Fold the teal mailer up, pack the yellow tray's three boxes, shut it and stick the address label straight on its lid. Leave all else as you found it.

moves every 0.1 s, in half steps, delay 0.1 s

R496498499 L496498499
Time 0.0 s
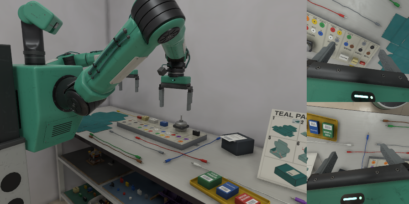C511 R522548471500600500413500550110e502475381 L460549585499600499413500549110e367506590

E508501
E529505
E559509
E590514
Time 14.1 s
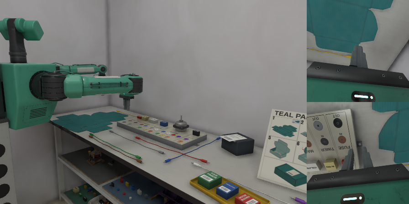C511 R449591645500600499425500566011e470534552 L389578708500600500425500566000e311524655

R477532551500500498493e455512554 L435560553e484536509
R482540543 L432562545
R485554529502500500500 L434568541500500500500
R493558514 L449578531
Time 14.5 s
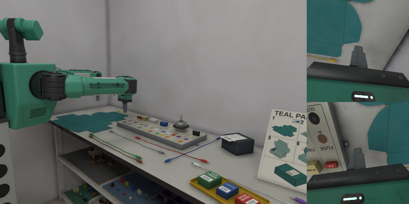C511 R444602656500600499425501566000e460539564 L373595721501600500425501566000e303533657

R498554504 L469586516
R500544498 L484578505
R500530496 L496558498
R500514496 L500530496
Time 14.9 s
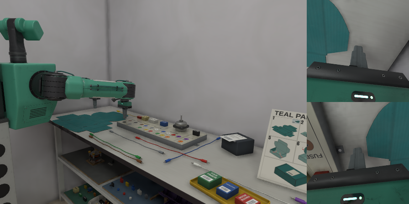C511 R444612657500600500425500567000e459544565 L368611724500600499425501566000e303541657

R500502498
hold
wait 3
R500498496 L500496494
R502498496 L500494492
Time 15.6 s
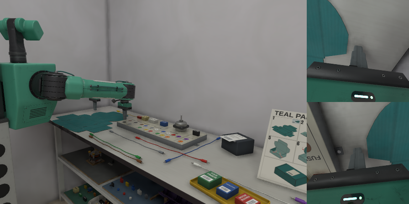C511 R444613657500600500425500567000e459545565 L368613724500600500425501566000e304543656

hold
hold
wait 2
R498502498 L498502496
R498504498 L498504496
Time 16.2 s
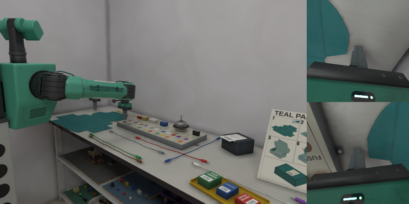C511 R444613657500600500425500567000e459545565 L369613723500600500425501566000e303543657

R500506498 L500506496
R500506498 L500504496
R500506496 L498504496
R500506496 L498504498
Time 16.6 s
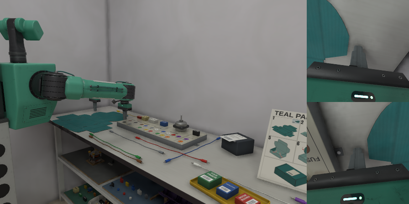C511 R444615657500600500425500567000e458546565 L369614723500600500425501566000e304544656

R500504498 L498506498
R500504498 L500504496
R500506498 L498504496
R500506498 L498504496
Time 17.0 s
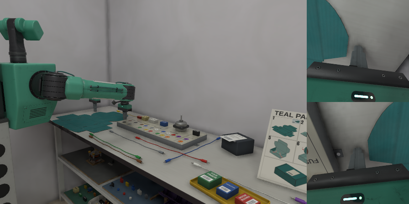C511 R444616656500600500425500567000e458547565 L369616723501600500425501566000e304545656

R500506498 L498506496
L500506496
L500502498
hold
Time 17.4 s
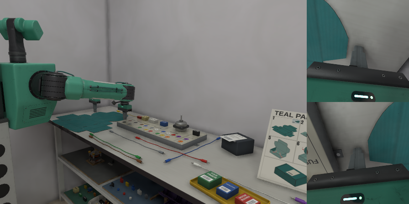C511 R444616656500600500425500567000e458547565 L368618723500600500425501566000e305545656

hold
hold
L500502498
hold
L498504498
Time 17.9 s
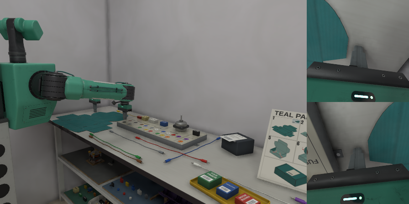C511 R444616656500600500425500567000e458547565 L368618723500600500425501566000e305546656

hold
L498506498
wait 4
R500504498
R500500498 L500500498
R498498500 L500498496
R496498502 L502498494
R494498504 L506498492
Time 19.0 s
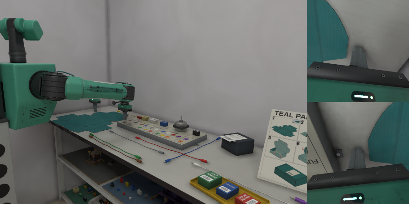C511 R444616657500600500425500567000e458547565 L369618723500600499425501566000e305546656

R492498504 L507498490
R492498502 L507498490
R492498502 L505498490
R492498504 L505498490
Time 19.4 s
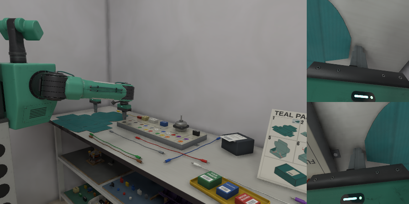C511 R442616658500600500425500567000e457547566 L370618722500600500425500566000e305545656

R492498504 L505498490
R492498504 L505498490
R494498502 L505498490
R494498502 L506498492
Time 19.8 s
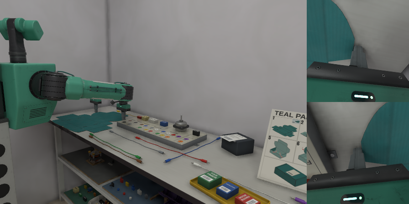C511 R440616659500600500425500566000e455548568 L372618720500600500425500566000e305545656

R492498504 L507498490
R490498506 L509498488
R500498496 L498498498
R498498496
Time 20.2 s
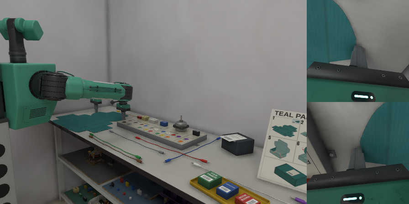C511 R441616660501600499426501567000e454548569 L372618720500600500425499566000e305545656

L500498496500500500500
L500498496
hold
hold
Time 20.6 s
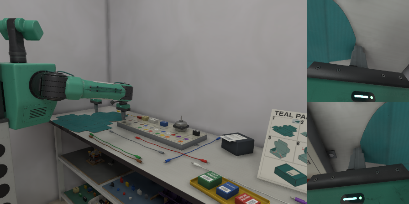C511 R440616660500600500425501567000e455548568 L372618720500600500425500566000e305546656

R496498500 L502498494
R494496500 L504496494
R494490502 L506490494498502498500
R494482502 L506482492
R492470502 L507470490
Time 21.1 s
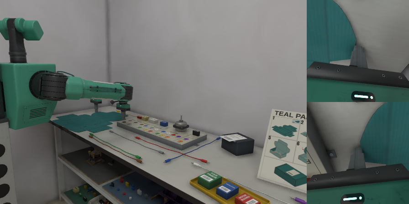C511 R440615660501600499426501567000e455547568 L372617721500600500426500567000e306545656

R488462507 L511462485
R483460511 L517458481500500498500
R481464511 L517460481
R500476496 L498476500
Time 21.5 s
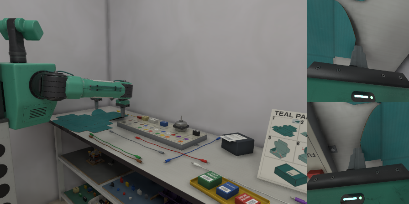C511 R439608661501600499425501567000e454544569 L374609719500600500425500567000e304542657

R521496477 L477496519
R523524477 L477522517
R509544490e498522496 L488542505
R498542500e487518511 L500542496
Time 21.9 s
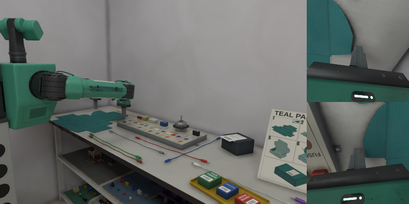C511 R442610658500600500425500567000e457545566 L371611721501600500426501567000e304542657

R494528502 L504528494
R490514504 L505512490
R490500506 L507498488
R490480506 L509480488
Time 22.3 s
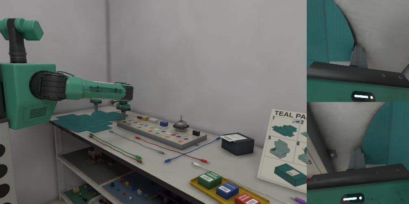C511 R440616660500600500425500567000e455548568 L372617720501600500426501567000e305546656

R488466507 L511466487
R481458513 L517458481e510478500
R475456519 L523456473e512476501
R465460526 L532460466e516484497
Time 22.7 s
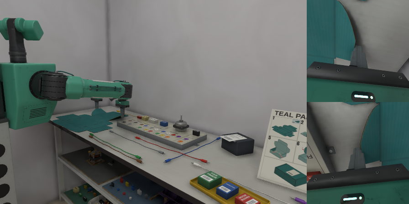C511 R438609662500600500426501567000e454545570 L375610718500600500425500567000e304543656

R462468532 L538468464e524490495
R458482534 L542480460e528492495
R458494534 L542494460
R460506532 L540506462
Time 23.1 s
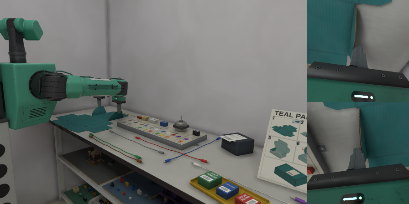C511 R430604669500600500425501567000e447542576 L382605711500600500425500567000e306539656

R465514528 L534514466
R469522524 L529524471
R473528519 L525530473
R481530515 L519532479
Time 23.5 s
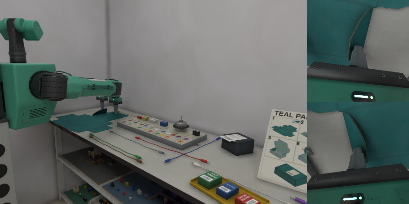C511 R422608676500600500425500567000e434544584 L390609704501600500426501567000e311542655

R486528509 L511528485
R492522502 L506522492
R496514500 L504514494
R498506498 L502506496
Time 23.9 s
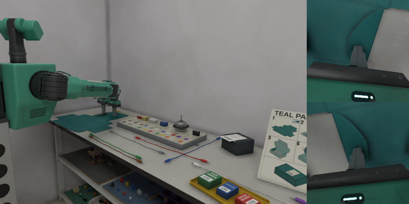C511 R420613678500600500425500567000e430547585 L392615702500600500426501567000e313545654

hold
hold
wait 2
R500478494 L498478498
R502456492e510474498 L496456498
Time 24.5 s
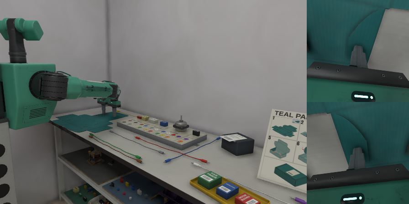C511 R420613678500600500425500567000e430546585 L392615702500600500426501567000e313544654

R502438492 L494436498
R502430492 L494430496
R502436492 L492434498e500468504
R502448492 L494448498e504472502
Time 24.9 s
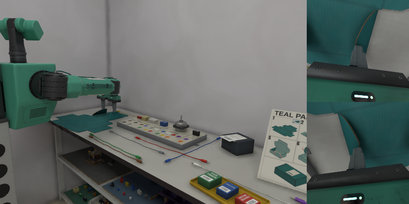C511 R420602677500600500425500566000e434540584 L391603702501600500426501567000e310539655

R502470494 L498470498
L500490498
hold
hold
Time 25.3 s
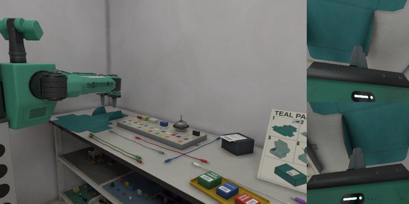C511 R421595676500600500425500567000e435537584 L391596703500600500426501567000e309535656

hold
hold
B499498501
B496490506
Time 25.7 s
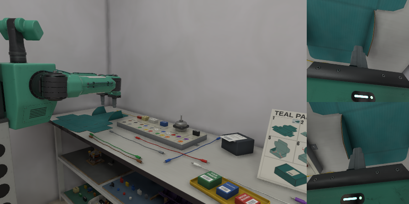C511 R420595676500600500425500566000e435537584 L391596703501600500426501567000e309535655

B492477513
L502494492 B487463520
B484453525
B482449528
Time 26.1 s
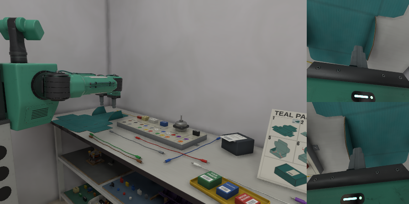C511 R421595671500600500422501563000e442537577 L390596696501600500422501563000e311535642

B482450528
B484454526
B488463521
B492476514
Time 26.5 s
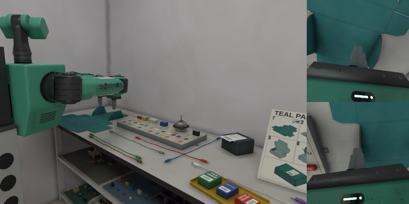C511 R423594661500600500417500556000e450537571 L390596683500600500417500556000e315535625

B496491505
R494498501500500500500
hold
hold
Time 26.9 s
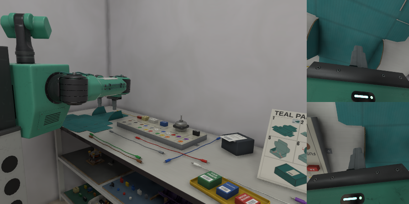C511 R423595659500600500416500555000e451537570 L389596681501600500417501555000e316535623

hold
hold
R500498496
hold
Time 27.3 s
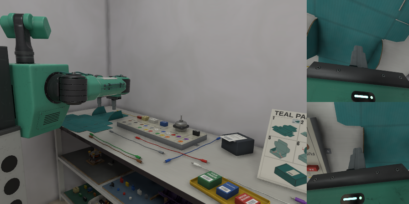C511 R423595659500600500416500555000e451537570 L390596681501600500417501555000e316535623

hold
hold
R500498476500502500500 L473498507500502500500
R502498456500506500500 L444498519500504500500
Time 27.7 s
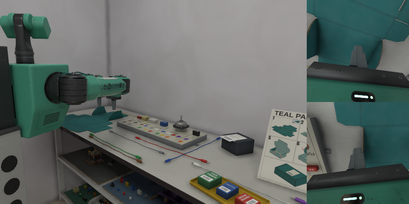C511 R422595659500600500417500555000e453537569 L389596681501600500417501556000e314535623

R502498440500508500500 L423496527500506500500
R501498430500508500500 L415496530500508500500
R503498424500508502500 L411498532500508500500e455498504
R501498424500510502500e558500465 L411498532500508502500
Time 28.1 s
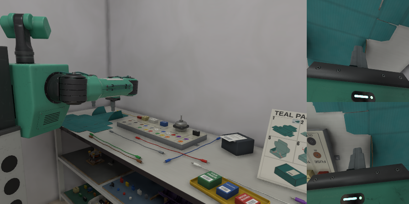C511 R423595645500600501420500560000e469539561 L371596688501600500420501560000e301535624

R501502424498510500500 L410498534502508502500
R503510430498508500500 L411500532502508500500
R503534450500506500500 L415512530500506500500
R501556470500504502500 L427528527500506500500
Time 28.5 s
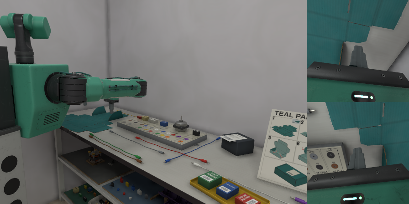C511 R424597630501600501424500565000e479541554 L351596696500600500424500564000e291536623

R499566486 L456558516
R501562494 L483578504e516536500
R500548498 L498572498
R500534498 L500552496
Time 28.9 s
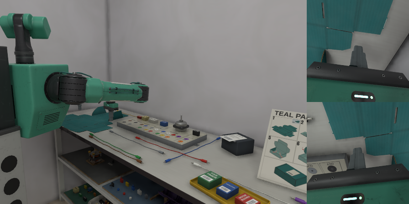C511 R424609628500600500425500566000e479547552 L343608699500600500425501566000e290541623

R500516498 L500524496
L502504496
hold
hold
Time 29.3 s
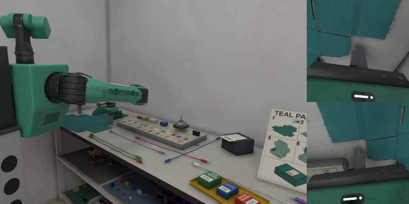C511 R424614628500600500425499566000e478549552 L343616699500600500425500566000e291544622

hold
R500502498 L500500496
R500504496 L500502496
R500506496 L500504498
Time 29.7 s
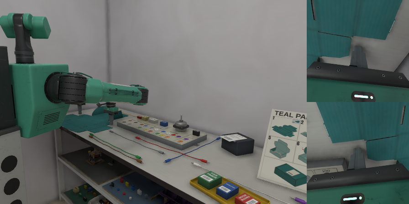C511 R424615628500600500425500566000e478550552 L343616699500600500425500566000e291545622

R500506498 L500504498
R500506498 L500504496
R500504498 L498504496
R500504498 L500504498
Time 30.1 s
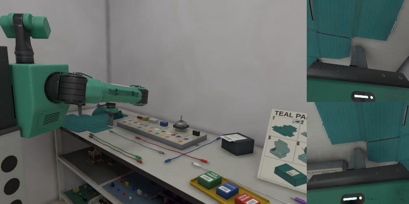C511 R424616628500600500425500566000e478550552 L343618699501600500425500566000e292545622

R500506498
L500506498
hold
hold
L498504498
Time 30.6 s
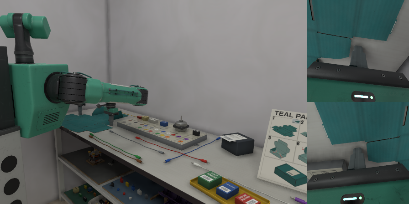C511 R424616628500600501425500566000e478550552 L343618699500600500425500566000e292546622

R500502498 L498500498
R500500500 L500498496
R496500502 L505496492
R493500505 L507496491
R491500505500500500500 L505496492
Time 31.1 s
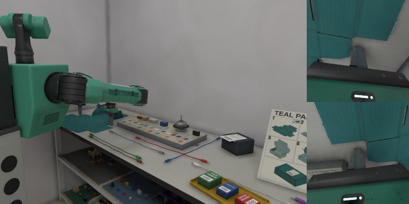C511 R423616628500600500425500566000e477550553 L344617698500600500425500566000e291545622

R491500505 L507498493
R491500505 L507498493
R492500503 L507498491
R502498496 L498498498
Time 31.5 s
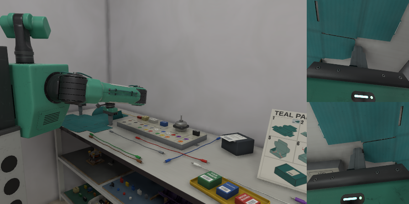C511 R422616630500600500425500566000e475551554 L346617697500600500425500566000e291545622

R505498494
hold
hold
hold
hold
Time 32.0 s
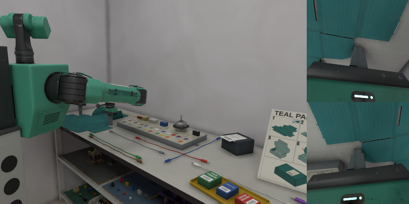C511 R422616630500600500425500566000e476551554 L345617697500600500425500566000e291545622

R498498500 L502496496500500502500
R496496500 L505494494
R498490500 L505488494
R500480500 L502480496
R496468502 L505468492
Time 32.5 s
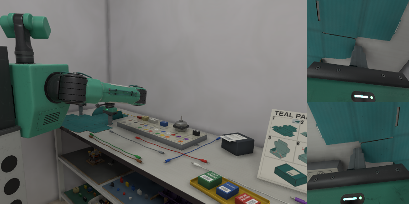C511 R421615630500600500425500566000e476550554 L346616697499600500425500566000e291544622

R491460505 L509458489
R485456511 L516456483500502500500
R487458511 L516458483
R507474493 L496474504
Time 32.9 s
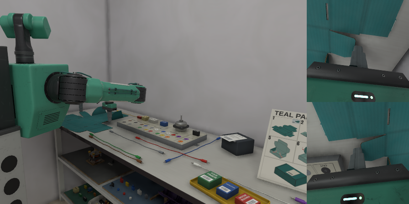C511 R420608631500600500425500566000e474547556 L347609696499600500425499566000e290541623

R529496471 L472496523
R527528474e524512478 L476526518
R511552489e500522496 L491550505
R500550500 L500552498
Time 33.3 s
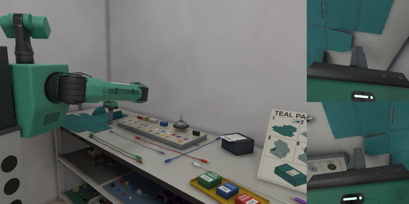C511 R423607628500600500425500566000e478547553 L344608699499600500425500566000e290542623

R494534503 L505534492
R491516505 L509514489
R489500505 L509498487
R489478507 L511476487e506488503
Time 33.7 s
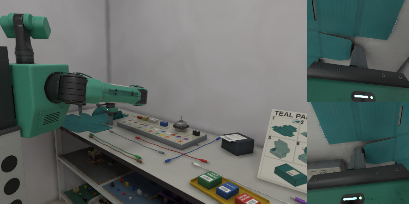C511 R422616629500600500425500566000e476551553 L345617698499600500425500566000e292546622

R489458509 L511458487e504478504
R483450514 L520448480e500476502
R474450522 L529450473
R463456531 L538458465
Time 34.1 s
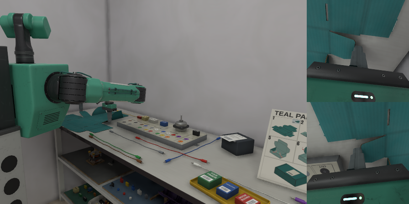C511 R419607632500600500425500566000e472546557 L348608695499600500425499566000e289540623

R456468536 L544470460
R452484542 L551486455
R454494542 L548494456
R456504536 L542504458
